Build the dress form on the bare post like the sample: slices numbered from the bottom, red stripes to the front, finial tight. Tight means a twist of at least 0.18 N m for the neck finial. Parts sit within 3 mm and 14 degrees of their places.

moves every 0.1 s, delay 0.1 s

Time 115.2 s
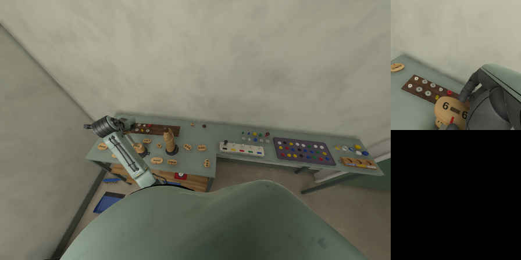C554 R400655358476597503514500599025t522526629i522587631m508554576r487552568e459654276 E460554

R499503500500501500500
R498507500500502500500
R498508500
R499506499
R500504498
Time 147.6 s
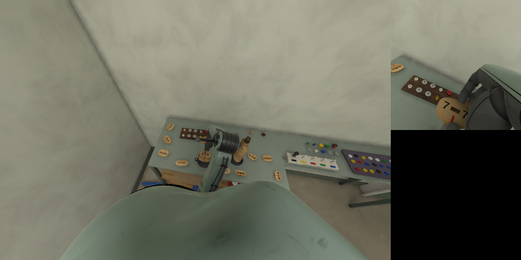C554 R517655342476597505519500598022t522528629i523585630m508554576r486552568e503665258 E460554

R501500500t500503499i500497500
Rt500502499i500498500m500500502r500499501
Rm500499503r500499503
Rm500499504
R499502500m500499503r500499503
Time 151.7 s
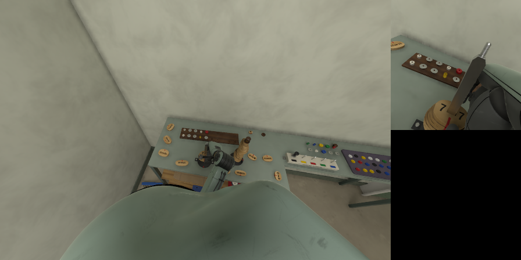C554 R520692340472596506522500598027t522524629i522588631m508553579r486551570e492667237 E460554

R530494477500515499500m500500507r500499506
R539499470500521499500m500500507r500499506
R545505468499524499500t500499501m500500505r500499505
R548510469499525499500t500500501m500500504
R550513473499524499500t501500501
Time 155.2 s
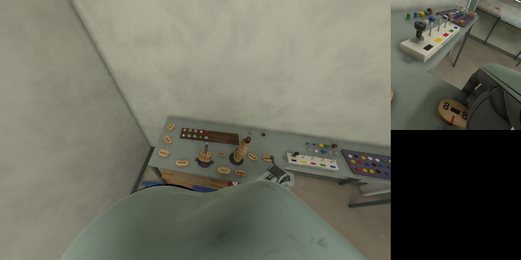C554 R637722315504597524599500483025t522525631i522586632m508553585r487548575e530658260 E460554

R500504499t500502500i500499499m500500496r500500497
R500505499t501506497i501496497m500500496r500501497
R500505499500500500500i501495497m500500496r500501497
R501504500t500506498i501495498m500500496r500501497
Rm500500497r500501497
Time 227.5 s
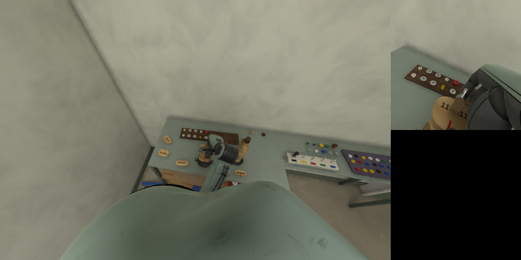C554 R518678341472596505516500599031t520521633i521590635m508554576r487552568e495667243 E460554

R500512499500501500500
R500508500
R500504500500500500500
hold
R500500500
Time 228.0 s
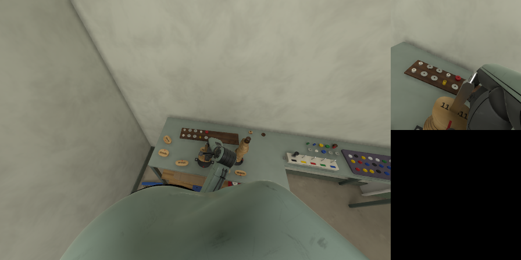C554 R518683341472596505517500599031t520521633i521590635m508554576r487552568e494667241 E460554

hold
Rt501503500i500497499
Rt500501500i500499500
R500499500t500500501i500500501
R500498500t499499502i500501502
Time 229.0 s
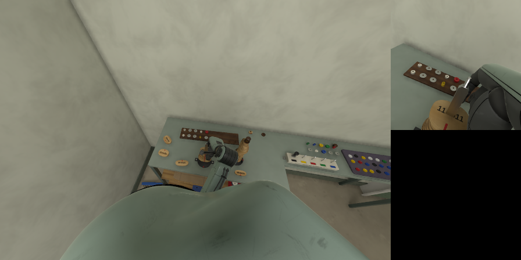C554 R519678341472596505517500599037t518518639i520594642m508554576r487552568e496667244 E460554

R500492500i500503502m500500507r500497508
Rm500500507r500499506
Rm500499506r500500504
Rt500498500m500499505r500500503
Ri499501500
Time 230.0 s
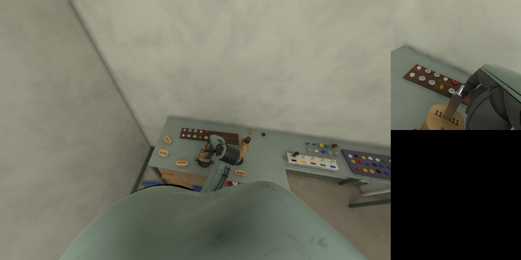C554 R519675341472596505517500599067t521498649i519618650m508552589r487548579e497667245 E460554

Rt499492499i501504499
hold
hold
hold
R502490504500497500500t500502501i500498501
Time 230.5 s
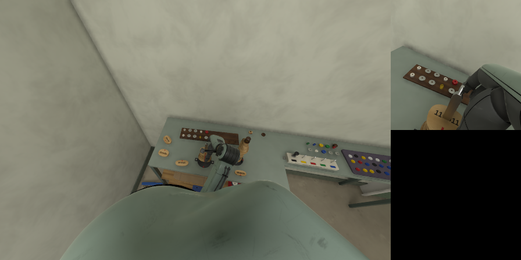C554 R519675341472596505517500599082t520487648i520625648m508552589r487548579e497667245 E460554

R502480509500494499500t500505501i500495501
R496470514500487498500t500508501i500492501
R485466517499479498500t500510501i500493501
R468478514499474498500t500506501
R451497509500472498500t500500501i500496501m500500499r500500499
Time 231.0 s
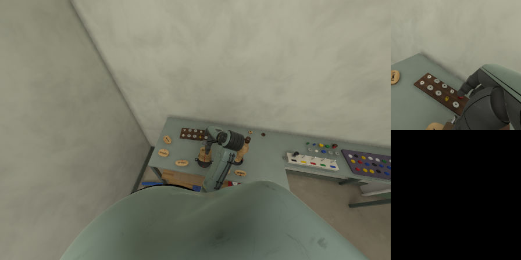C554 R512662347475597496487500599068t520497649i520616650m508552589r487548579e505664262 E460554

R444513504501472499500t500495500i500499500m500501500r500500501
R444522502501472500500t499498499i499498500
R447528502501473500500m500500501r500500501
R450532504501473500500t500502499
R452535505501472500500t500503500
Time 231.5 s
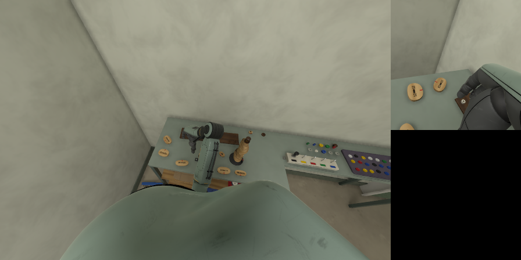C554 R484674349483597486439500579068t519496649i519613650m508553590r487548580e499664265 E460554

R452537506501472500500t500501500i500499500r500500499
R453538508501472500500t500505501i501494501m500500497r500500497
R455538510502472500500t500502500i501500500m500500499r500500499
R457538512502473500500t500503500i500499500
R459538513502474500500t500505500i500496500m500500498r500500498
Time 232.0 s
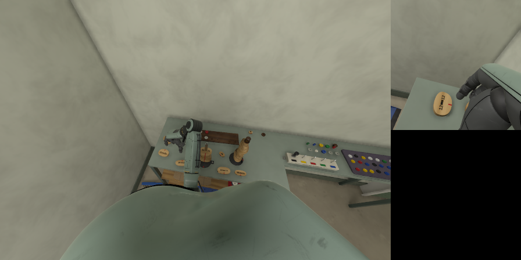C554 R459694353493598481407501537062t520500649i520611651m508552589r487548579e493661275 E460554

R462535514503476500500t500498500i500503500m500500501r500500501
R466533513503479500500t500498499i500504499
R474526511502483501500i500504499
R482519508502488501500t500499500
R490510504502494500500
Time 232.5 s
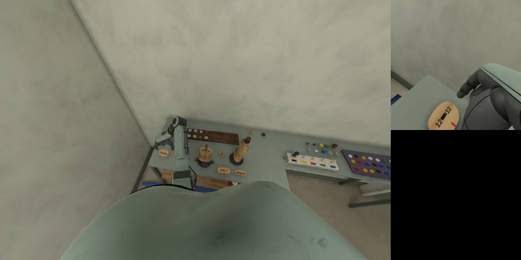C554 R444709360500598482400500501064t520499648i520613650m508552589r487548580e486654290 E460554

R496504500
hold
hold
R499505497t500499500i500499500
R497510494t500500499
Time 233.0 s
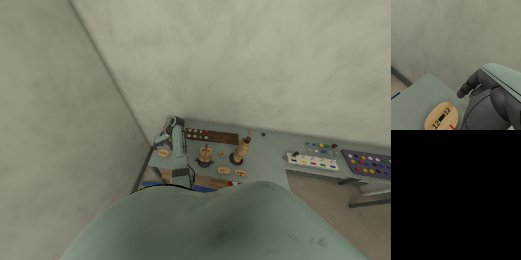C554 R442711360500599483400500500065t519499649i520613650m508552589r487548580e486654289 E460554

R497515493500500501500t500503501i500495501m500500499r500500499
R497518494500500502500t500501500i500499500m499500500r500500501
R499517497m500500501r500500501
R500513499500500501500t500504500i500497500m500500499r500500499
R501507500500500501500t499507501i500493501m500500496r500500496
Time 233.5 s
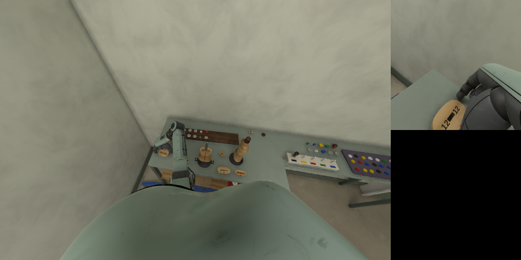C554 R441718358499599483400499500062t521500649i520610650m508552590r487548580e486654288 E460554

Rt498502500i500501500m500500501r500500499
R500507499m500500502r500500502
hold
Ri500499500r500500501
Rt498505500i500495500
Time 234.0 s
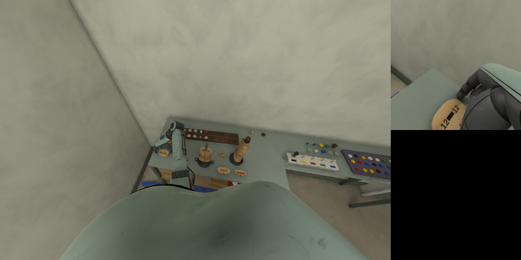C554 R441718358500599484400500500062t521500649i520610650m508552590r487548580e485654289 E460554

Rt498508500i500492500
Rt498512500i500489500
Rt498514500i500489500
Rt498514500i500495500
Rt498514500i500495500
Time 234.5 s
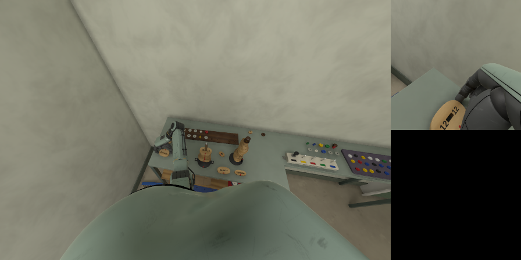C554 R441718358499599484400499500053t521504648i519600650m508552590r487548580e485654289 E460554

Rt498505501i500497500m500500499
Rt499508501i501493500m500500496r500500497
R499506498t499509501i500492500r500500496
R500505498m500500496
R500504498t499510500m500500496r500500496
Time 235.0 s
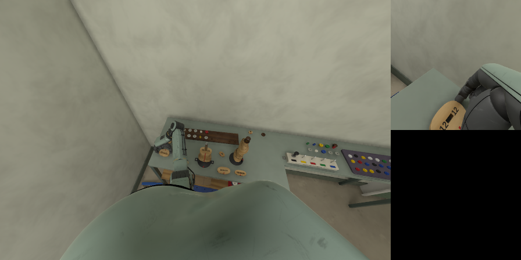C554 R441718358499599484400499500052t520504649i519598650m508553586r487548576e485655288 E460554

R500503498m500500496
R500502499t500510500m500500496r500500497
R500501499m500500496r500501497
R500499499500500500500
R499496499500500499500m500501497r500501497
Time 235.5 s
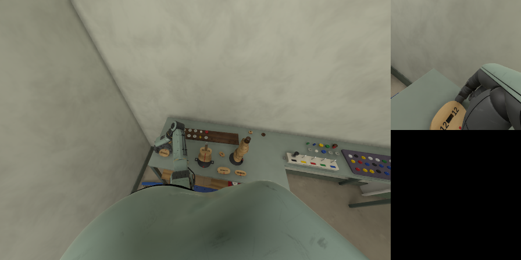C554 R441718357499599483400499500051t520505648i519598650m508553579r487549571e486655287 E460554

R499494500
R500494500
R500494500r500502499
R500495500
R500497500
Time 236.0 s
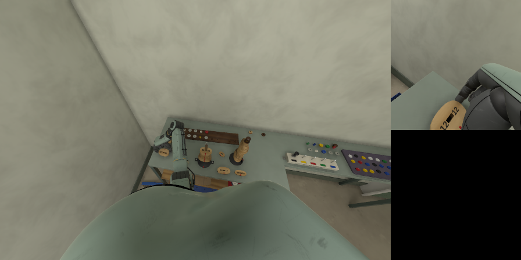C554 R441715357500599483400500500051t520505648i519598650m508554577r487551569e486655287 E460554

hold
hold
R504494499499504500500
R508489498500509500500
R512491497500513500500
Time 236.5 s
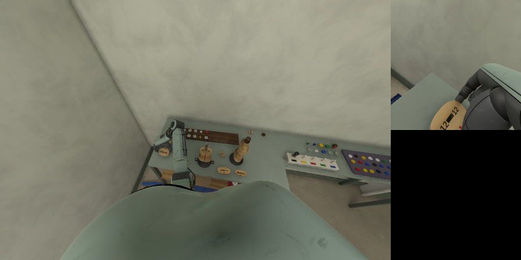C554 R443712357498599483400500506051t520505648i519598650m508554577r487552569e487656284 E460554

R515495496500517500500
R520495496500522500500
R524493495500527500500
R527491493500531500500
R529490492500533500500
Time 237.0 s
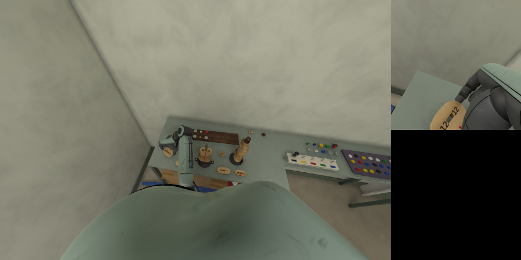C554 R454708354491599486413499550051t520505648i519598650m508554577r487552569e492663267 E460554

R529490492499533500500
R529490493499533499500
R529490494500533499500
R529490493500533499500
R527490493500532499500
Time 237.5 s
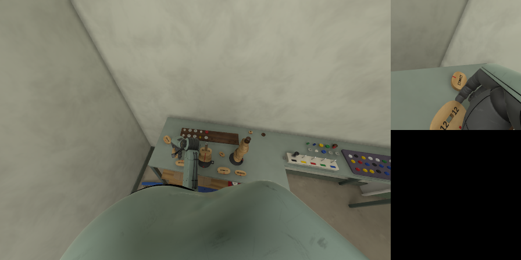C554 R470702351484598493460500592051t520505648i519598650m508554577r487552569e493667246 E460554

R524491494500529499500
R519494495500522499500
R512496497500514499500t502509501
R506499499500507499500
hold
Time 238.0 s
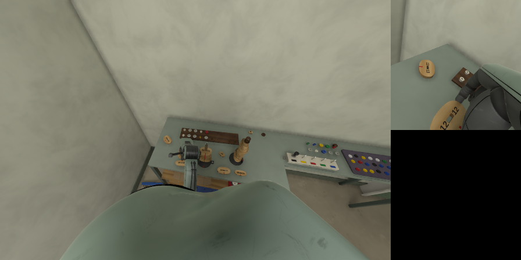C554 R479699349482598499495500600051t521506649i519599650m508554577r487552569e493667237 E460554

hold
R499500500t499508500
hold
hold
R500498500
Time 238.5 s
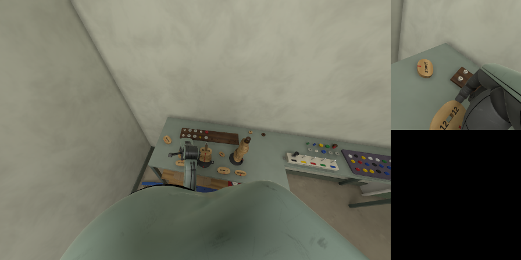C554 R479699349483599499495500600051t521506649i519599650m508554577r487552569e493667237 E460554

R500493500e500494501
R500487500e500486501
R500481500e500481501
R500476500e500480502
R500476500e500480502
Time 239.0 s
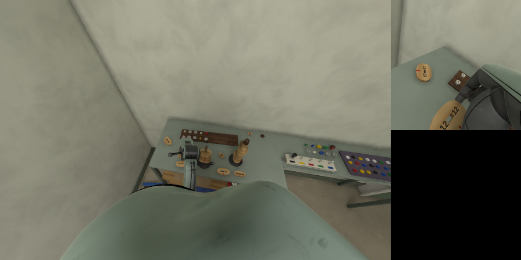C554 R479698349483599499495500600051t521506649i519599650m508554577r487552569e493667237 E460554

R500479500e500480501
R500480500e500480501
R500480500e500480500
R500481500e500480500
R500481500e500480500
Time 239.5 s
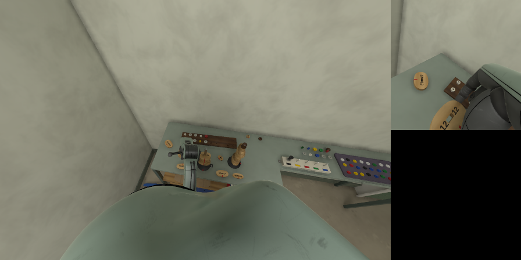C554 R479697349483599499495500600051t521506649i519599650m508554577r487552569e493667237 E460554

R500480500e500480500
R500480500e500480500
R500481500e500480500
R500481500e500480500
R500483500e500480499
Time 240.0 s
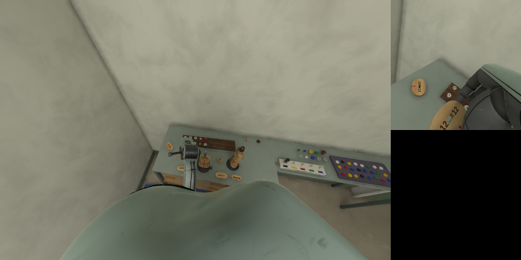C554 R479697349483599499495500600051t521506649i519599650m508554577r487552569e493667237 E460554

R500489500e500483498
hold
hold
hold
R500499500
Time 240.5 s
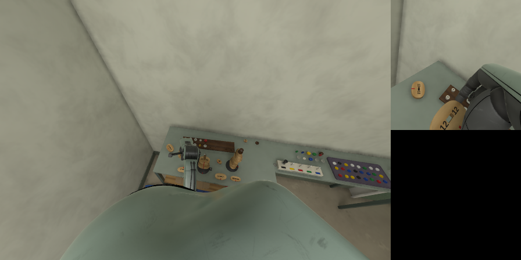C554 R479699349483599499495500600051t521506649i519599650m508554577r487552569e493667237 E460554

hold
R501498499500502500500
R505495498500507500500
R510492497500512500500
R516488496500520500500
R521484494500526500500
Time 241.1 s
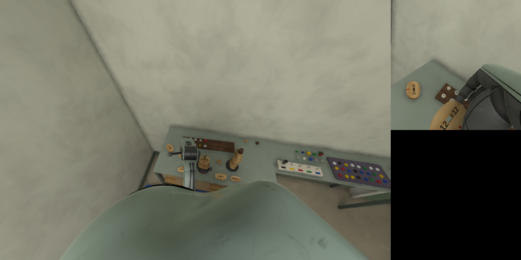C554 R482697348483598502509500600051t521506649i519599650m508554577r487552569e493667234 E460554

R524481493500529500500
R525481493499530500500
R525481494499531499500
R525482494499531499500
R525483494499531499500
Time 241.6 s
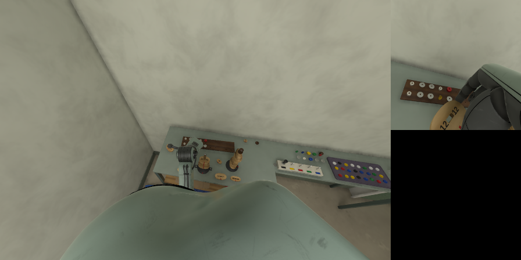C554 R496687345486598511561500579051t521506649i519599650m508554577r487552569e493667235 E460554

R525485494499532499500
R526491494499532500500
R526496495499530500500
R525501495499528499500
R522505495499525499500
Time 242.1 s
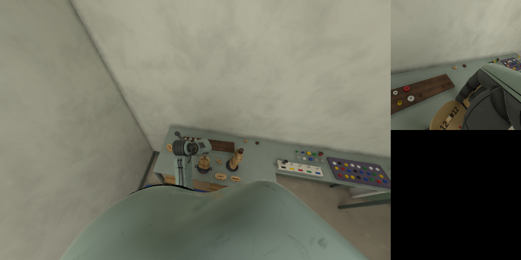C554 R510681342493598516594501533051t521506649i519599650m508554577r487552569e493667245 E460554

R516506496499518499500
R510504498499511499500
R505502499
R501500500500502500500
hold
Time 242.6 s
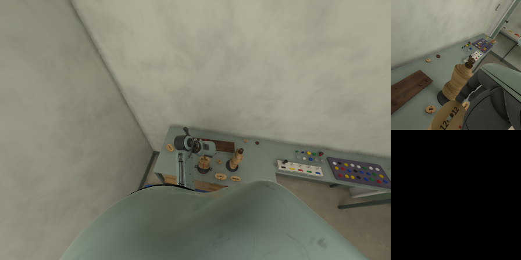C554 R517684341498599517600500509051t521506649i519599650m508554577r487552569e493667248 E460554

hold
R501504499
R502507498
R502508498
R501506499
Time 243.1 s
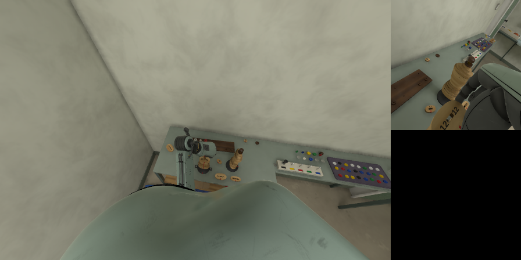C554 R517686341498599517600500509051t521506649i519599650m508554577r487552569e493667246 E460554

R500504500
R500503500
R500504500
R500504500
R500503500
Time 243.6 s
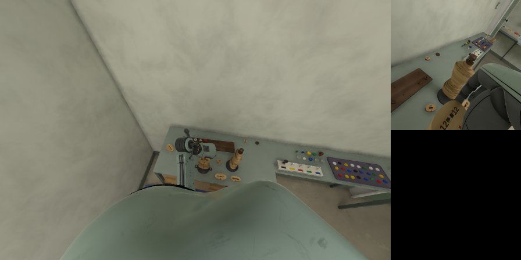C554 R517688341498599517600500509051t521506649i519599650m508554577r487552569e493667245 E460554

hold
hold
hold
R500504499
R501509499
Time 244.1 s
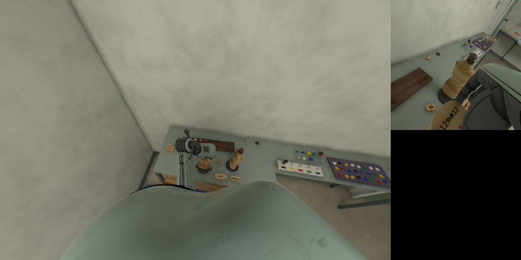C554 R517689340498599517600500509051t521506649i519599650m508554577r487552569e493667245 E460554

R501508500
R500504501
R500504501
R500508500
R500517499502499500500
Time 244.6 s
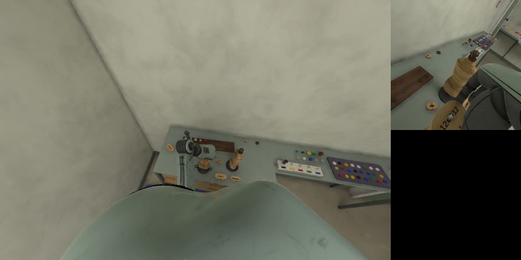C554 R517693341498599517600500509051t521506649i519599650m508554577r487552569e493667243 E460554

R500525498504499500500
R500529498505500500500
R500529498
R500523499
R500515500501500500500
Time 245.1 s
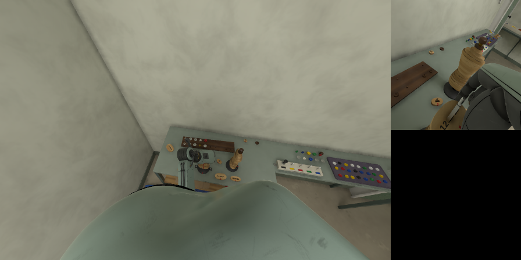C554 R517708340498598522600500509051t521506649i519599650m508554577r487552569e493667236 E460554

R500510500
R500506499
R500502500
R500501500
hold
hold
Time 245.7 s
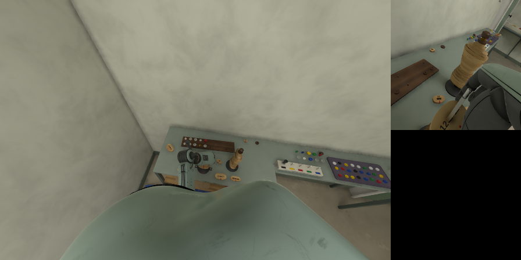C554 R518711340498597523600500509051t521506649i519599650m508554577r487552569e493667235 E460554

Rt499507500i501494500
Rt499502501i501502501m500500501
Rt499494501i500514501m500499505r500498503
Rt500490501i500519500m500498509r500499506
Rt500485498i500520497m500499509r500499506
Rt500487497i501512497m500500507r500499507
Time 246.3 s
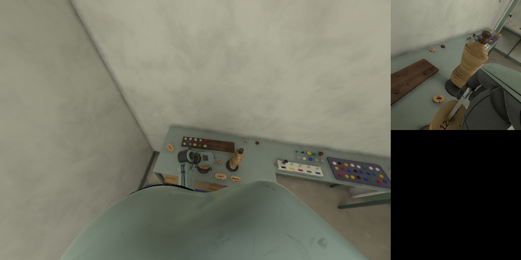C554 R518711340498597523600500509068t520497650i519617651m508552584r487550573e493667235 E460554

Rr500499505
Rt500496499r500499504
hold
hold
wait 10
R500493497t500508502i500497501
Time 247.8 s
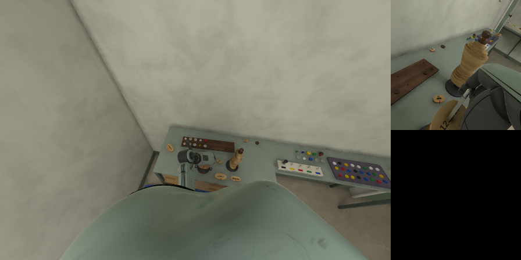C554 R518711340498597523600500509081t520487647i520622649m508552589r487549580e493667235 E460554

R500485494t500512502i500493501
R499476491t500514501i500490500
R497468493499499500500t500512500i500490500
R488463504499496500500t499510499i499491499
R477463518499493500500t500509499i500491499
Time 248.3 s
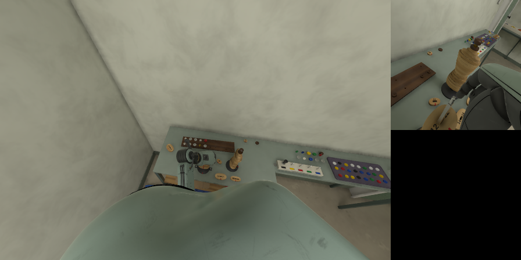C554 R516699338498597522599500510058t520504649i520610650m508552589r487549580e493667236 E460554

R468473530499491500500t500505500
R462488537499490500500t500504498i500496499
R461507534499491500500t500504500i500496500
R462523528499491500500t500506500i500492499m500500497r500500497
R465537521500492501500t500499500i500499498m500500501r500499500
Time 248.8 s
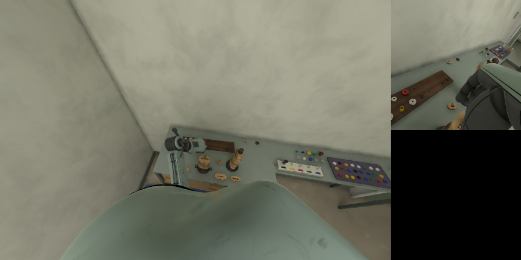C554 R498692353495598520596499527044t520513648i520599649m508552589r487549580e490666251 E460554

R469544515500494501500t500500499i500501500m500500501r500500501
R474546510500496501500t500502500i500499500m500500499r500500499
R478542508501497501500t500499498i500501499m500501500r500500501
R485532505t500501501i500499500r499500500
R491522502t500504501i500496500m500500497r500501498
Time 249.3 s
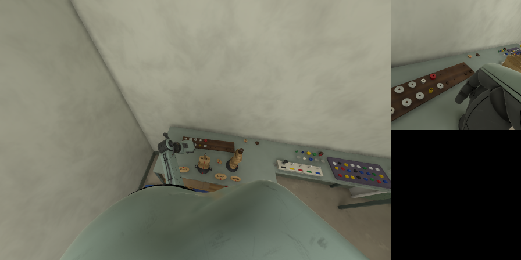C554 R482715360493598519594500535041t520514647i520597647m508553589r487548579e488666254 E460554

R496511500500499500500t500498500i500502499m500500501r500500501
Rt502497498
hold
hold
R500503500t501500499
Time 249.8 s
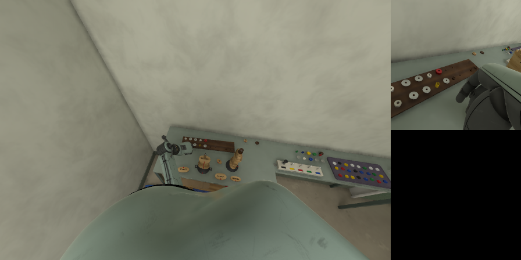C554 R481718361493598519593500536044t521513646i520599647m508553590r486548580e488666254 E460554

R500509500e500509500
R500517500t499500500e500518500
R500523500t497501500e500522500
R500526500e500521500
R500524500t498501500e500520500
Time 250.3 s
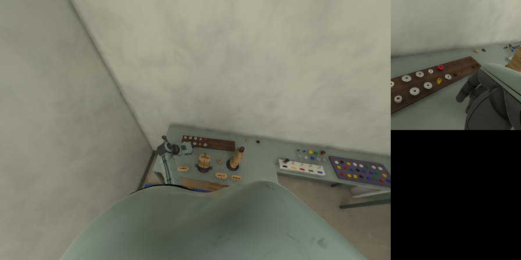C554 R481720361493598519593500536044t520513645i520600647m508553590r486548580e488667254 E460554

R500520500t498500500e500520500
R500516500e500520500
R500511500t499499500e500519500
hold
hold
